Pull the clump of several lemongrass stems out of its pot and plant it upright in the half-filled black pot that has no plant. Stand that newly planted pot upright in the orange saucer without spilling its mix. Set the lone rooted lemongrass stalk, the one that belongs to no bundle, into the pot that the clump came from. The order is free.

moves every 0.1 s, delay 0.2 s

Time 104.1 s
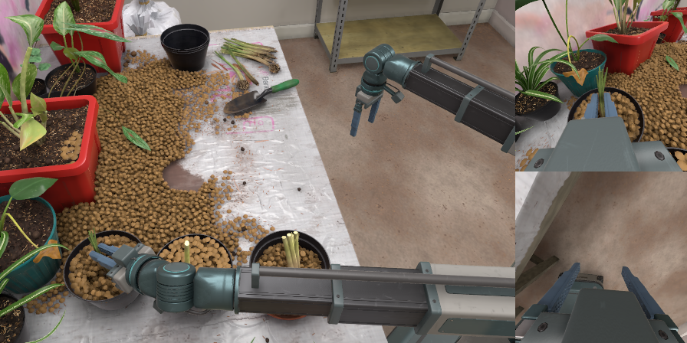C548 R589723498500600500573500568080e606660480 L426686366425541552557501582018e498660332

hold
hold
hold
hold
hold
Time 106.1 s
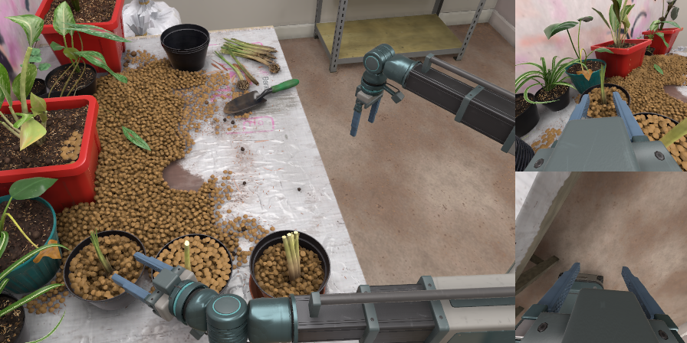C548 R589723498500600500573500568080e606660480 L445677353421527555557501582044e520660319

hold
hold
hold
hold
hold
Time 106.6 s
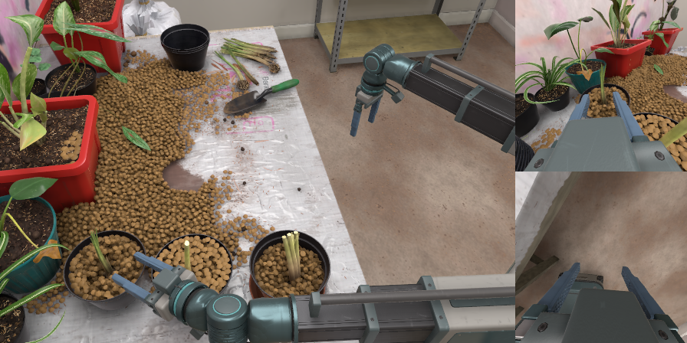C548 R589723498500600500573500568080e606660480 L445677353421527555557501582044e520660319

hold
hold
hold
L501498499
hold
hold
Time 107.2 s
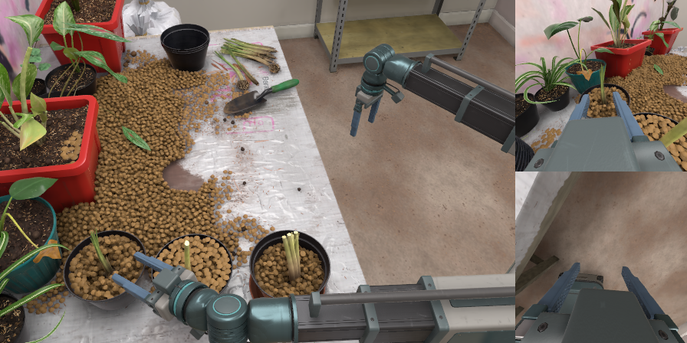C548 R589723498500600500573500568080e606660480 L445677353421527555557501582044e520660319

hold
hold
hold
hold
hold
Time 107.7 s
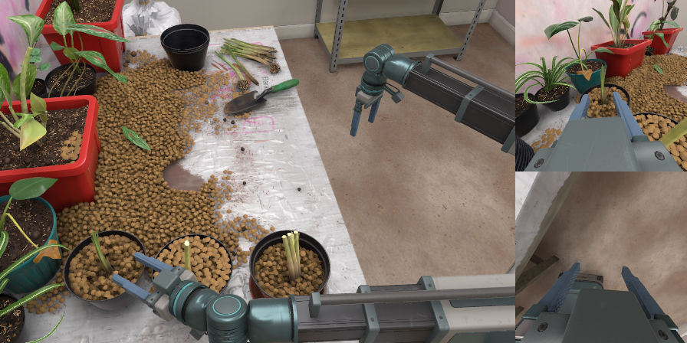C548 R589723498500600500573500568080e606660480 L445677353421527555557501582044e520660319

hold
hold
hold
hold
hold
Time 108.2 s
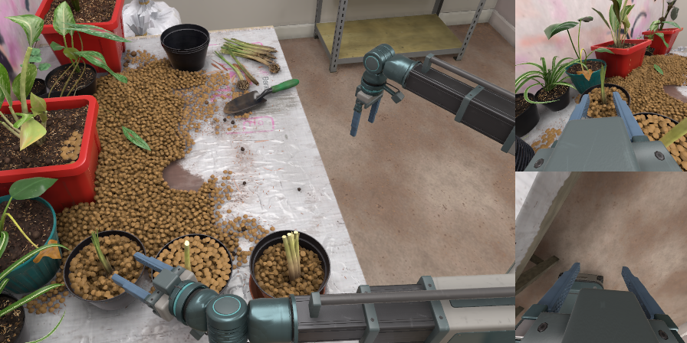C548 R589723498500600500573500568080e606660480 L445677353421527555557501582044e520660319

hold
hold
hold
hold
hold
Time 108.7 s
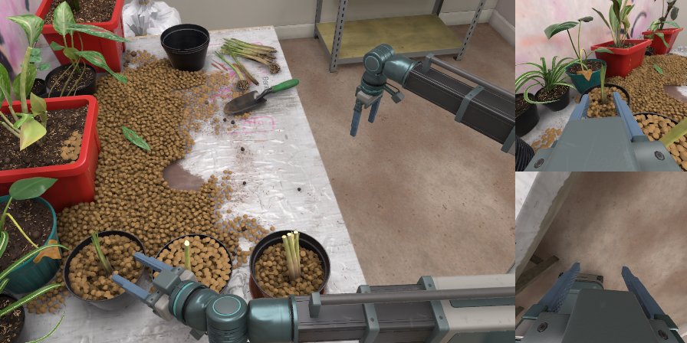C548 R589723498500600500573500568080e606660480 L445677353421527555557501582044e520660319

hold
hold
hold
hold
hold
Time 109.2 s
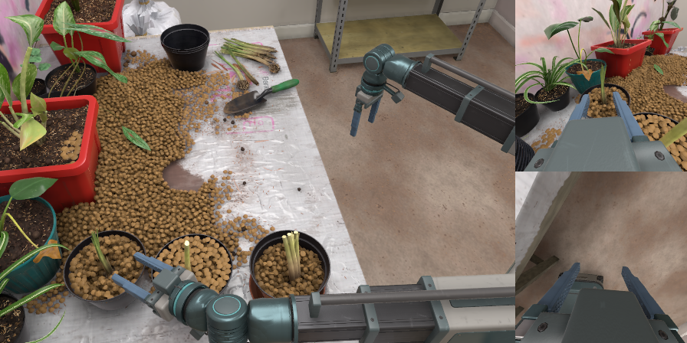C548 R589723498500600500573500568080e606660480 L445677353421527555557501582044e520660319

done
